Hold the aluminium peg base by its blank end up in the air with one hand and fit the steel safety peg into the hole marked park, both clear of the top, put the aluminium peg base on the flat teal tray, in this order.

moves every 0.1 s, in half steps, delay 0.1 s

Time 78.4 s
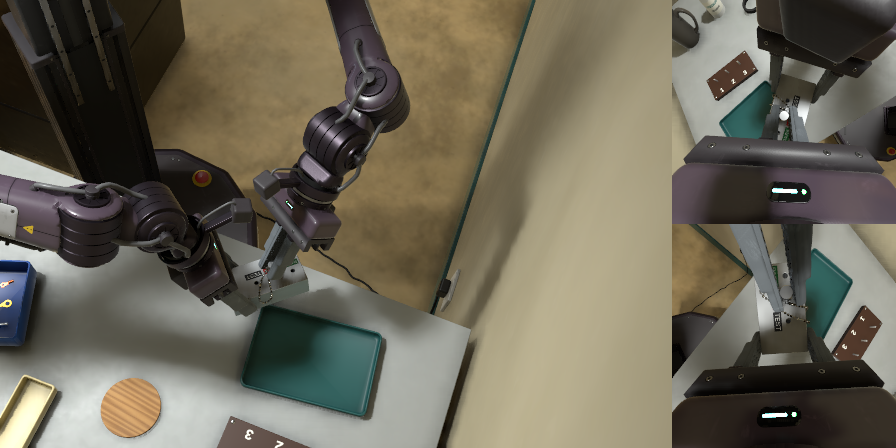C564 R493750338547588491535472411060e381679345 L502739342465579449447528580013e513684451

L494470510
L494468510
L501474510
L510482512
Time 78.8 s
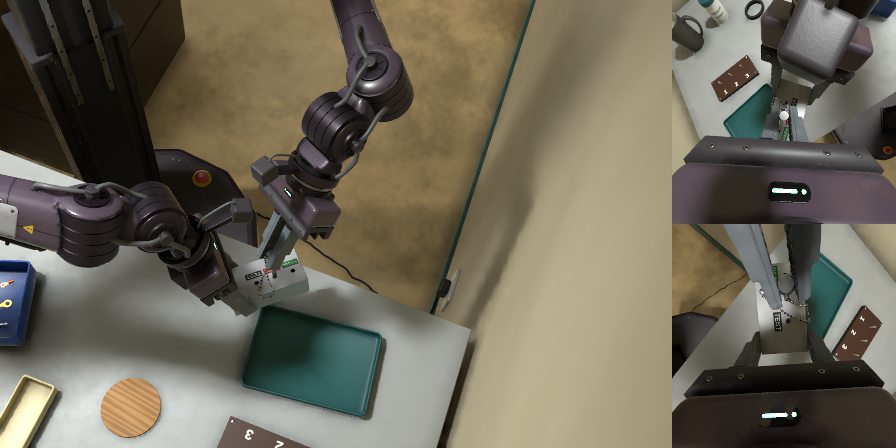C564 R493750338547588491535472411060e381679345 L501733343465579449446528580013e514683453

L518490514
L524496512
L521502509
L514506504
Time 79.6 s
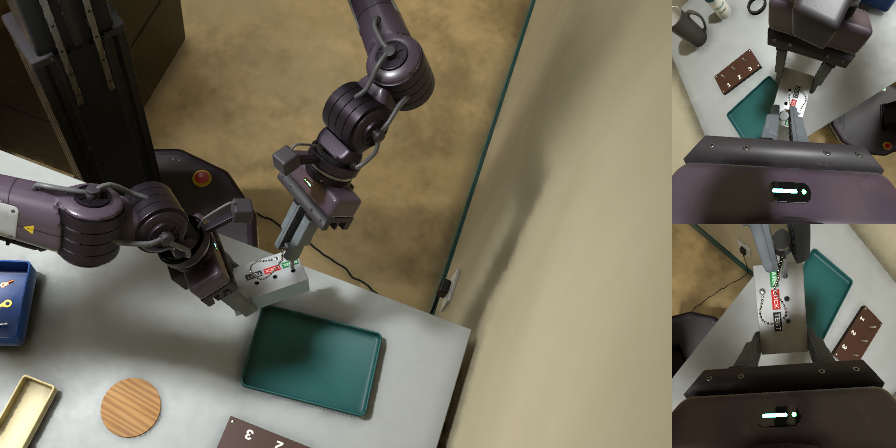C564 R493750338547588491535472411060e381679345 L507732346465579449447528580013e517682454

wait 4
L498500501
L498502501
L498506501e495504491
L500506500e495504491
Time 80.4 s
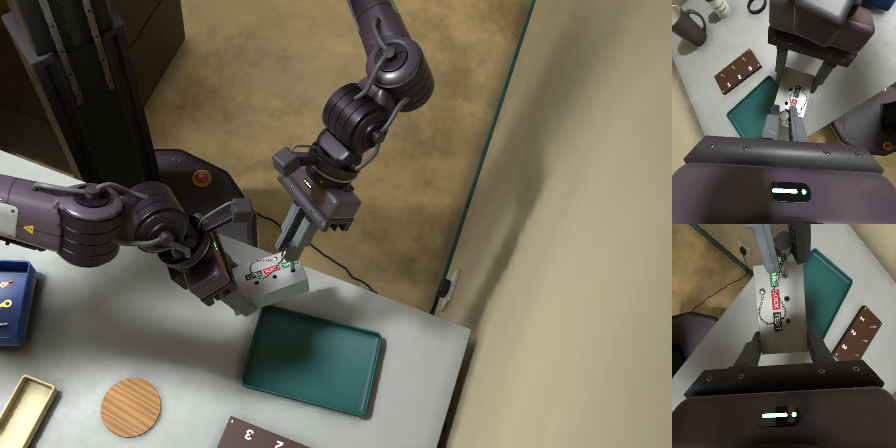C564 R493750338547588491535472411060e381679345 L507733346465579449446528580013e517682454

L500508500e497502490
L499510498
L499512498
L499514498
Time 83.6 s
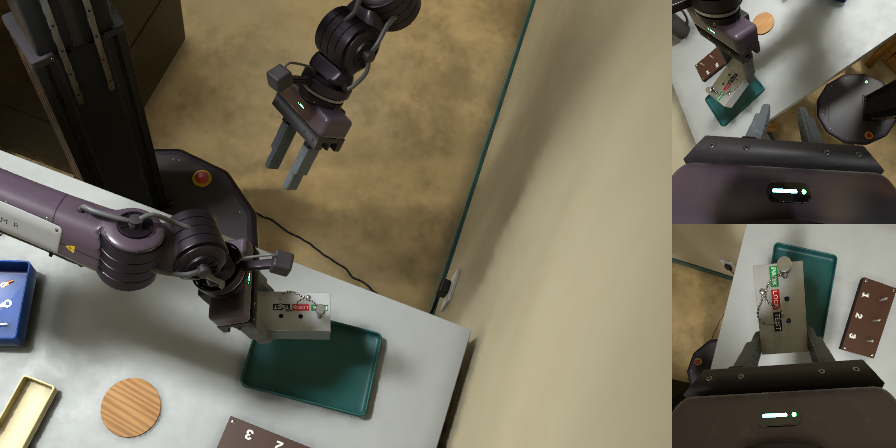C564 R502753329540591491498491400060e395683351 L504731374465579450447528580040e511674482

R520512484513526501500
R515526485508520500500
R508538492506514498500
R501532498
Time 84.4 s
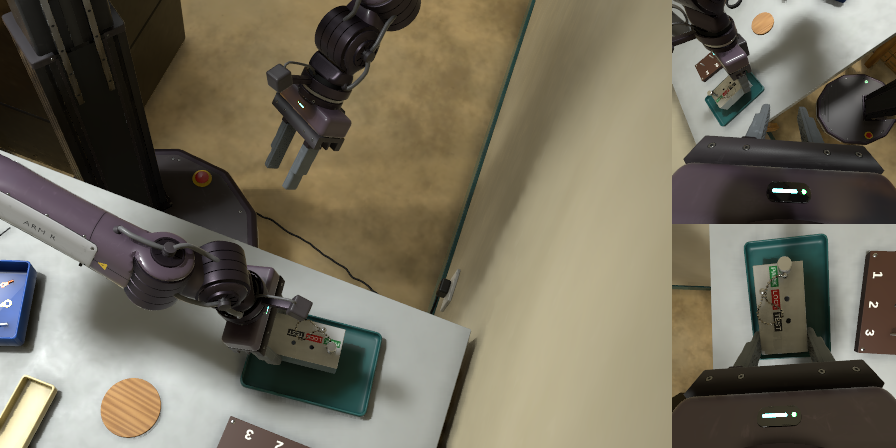C564 R507763325537593492478501402060e406683353 L504731374465579450447528580040e511674482

hold
R498496501
R496500501
R496504501
R495512497
R495518495
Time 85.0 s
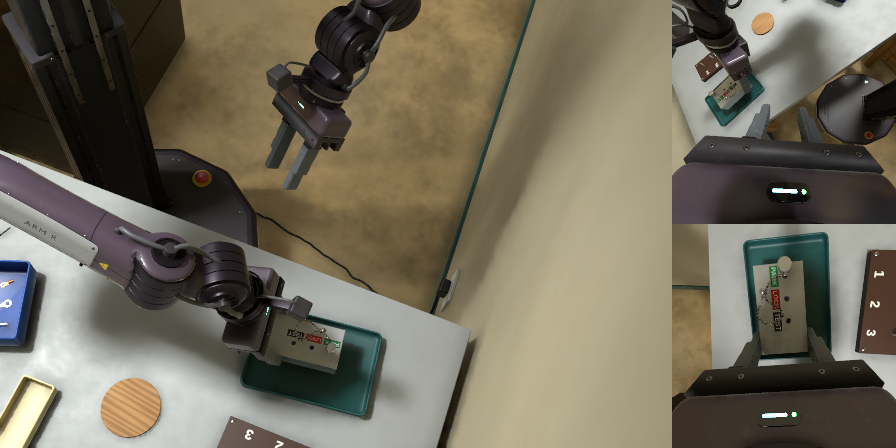C564 R507765325537593492479500402060e406683353 L504731374465579450447528580040e511674482

R495518495
R495514497
R496508501
R497502503
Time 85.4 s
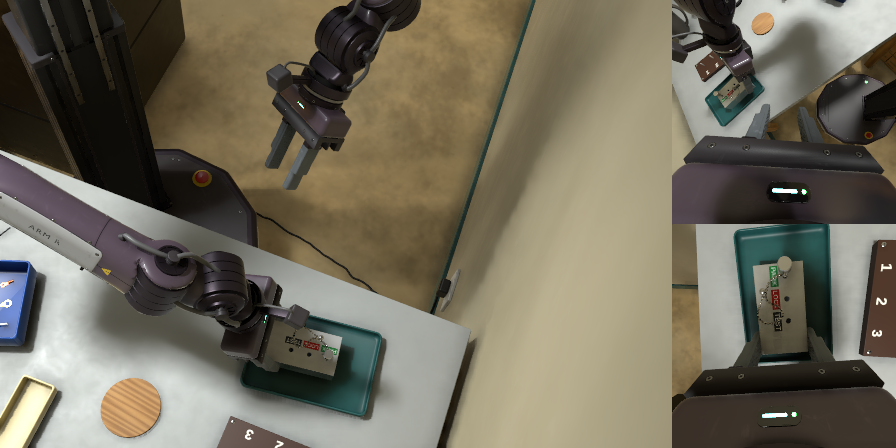C564 R506769324537593492478500402060e408682353 L504731374465579450447528580040e511674482

R496500501
hold
hold
hold
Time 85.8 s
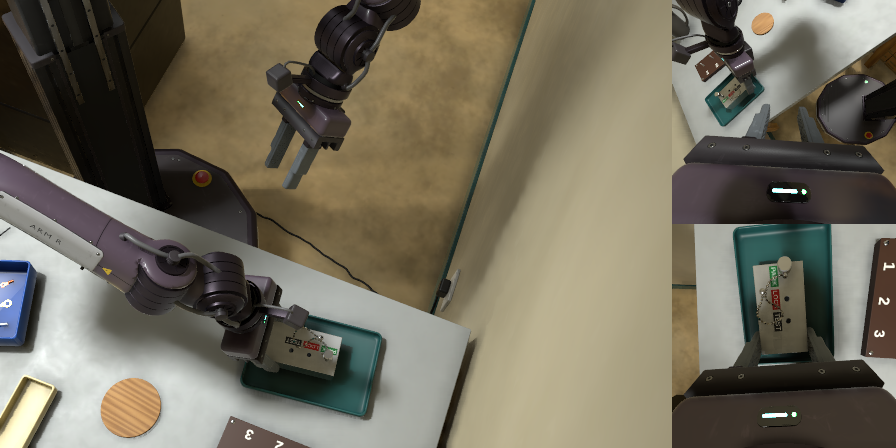C564 R506770324537593492479500402060e408682353 L504731374465579450447528580040e511674482

R498496501499500498500
hold
L496496501
hold
R496496501
L498498501
hold
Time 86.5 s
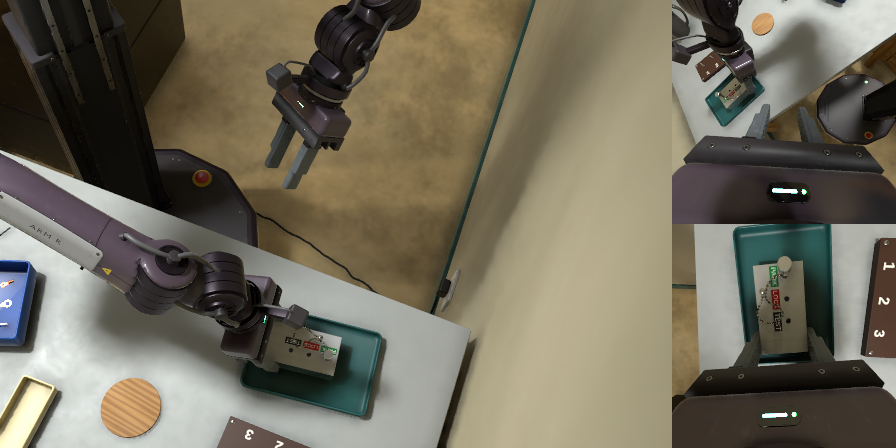C564 R506770324537593492479500402060e408682353 L504731374465579450447528580040e511674482

hold
R498498501500500500513
hold
hold
hold
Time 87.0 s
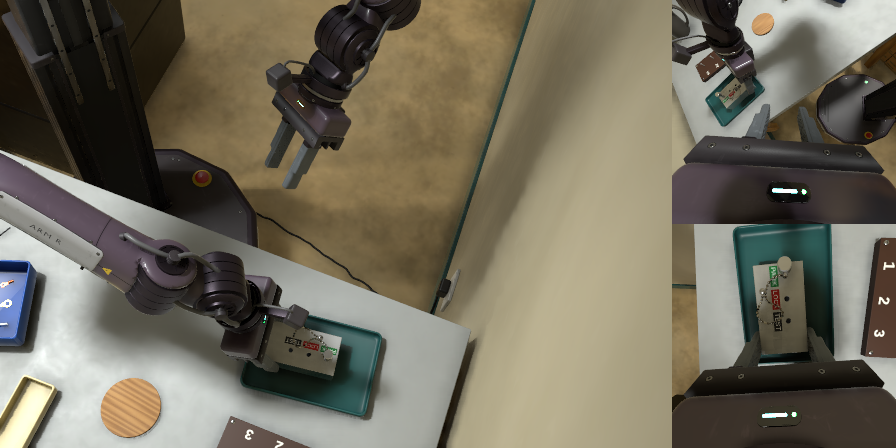C564 R506770324537593492479500402060e408682353 L504730374465579450447528580040e511674482

hold
hold
hold
R496492501
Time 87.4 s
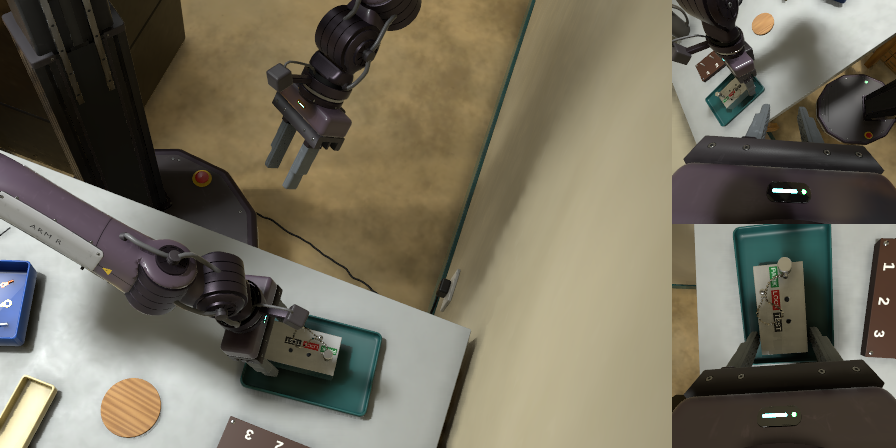C564 R506770324537593492479500402073e408682353 L504731374465579450447528580040e511674482

R496480501
R496464499
R494450502
R485436506
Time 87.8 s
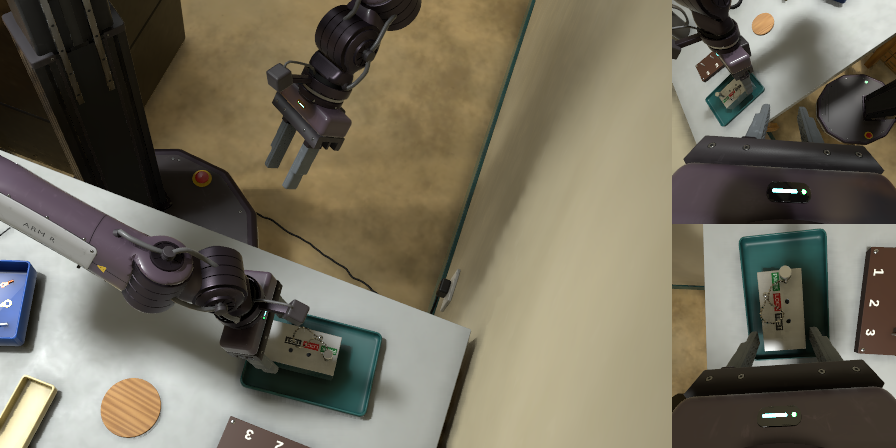C564 R506764324537593492479500402073e406683353 L504731374465579450447528580040e511674482

R475432513
R466442514
R466456514
R476472511
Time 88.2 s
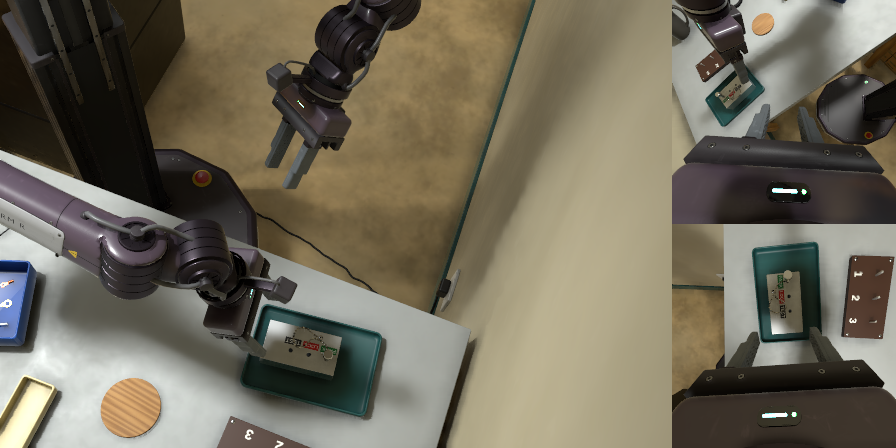C564 R501751327537593492479500402073e398685355 L504730374465579450447528580040e511674482

R488484508
R494492502
R496498501
hold
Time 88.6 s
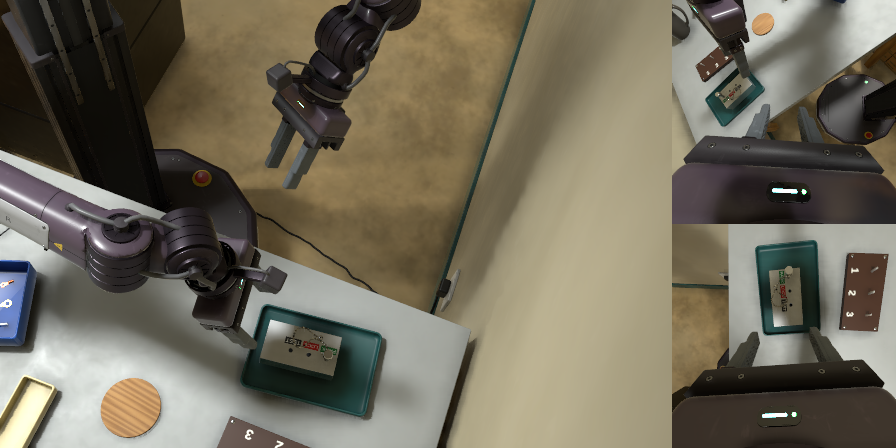C564 R499748328537593492479500402073e395685357 L504731374465579450447528580040e511674482

hold
hold
hold
hold
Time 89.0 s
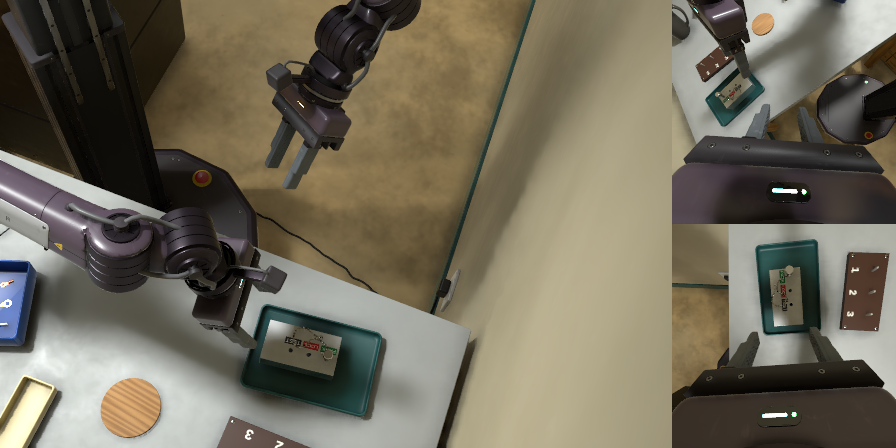C564 R498748328537593492479500402073e395685357 L504730374465579450447528580040e511674482

R498498501
hold
hold
hold
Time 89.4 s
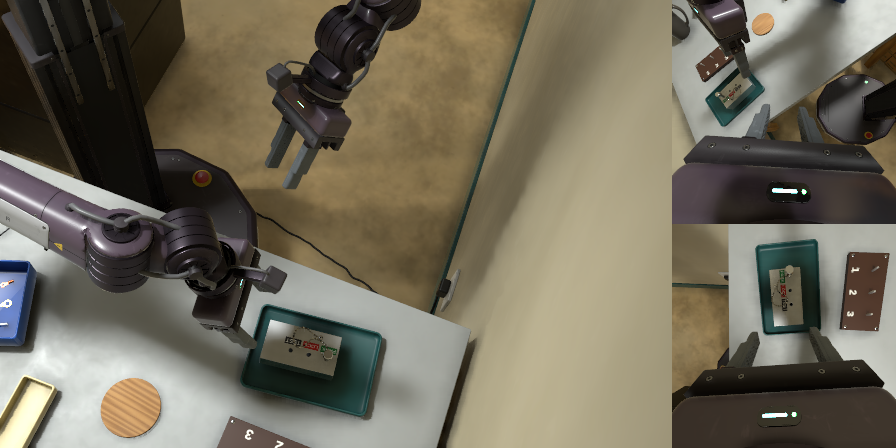C564 R499748328537593492479500402073e395685357 L504731374465579450447528580040e511674482

done
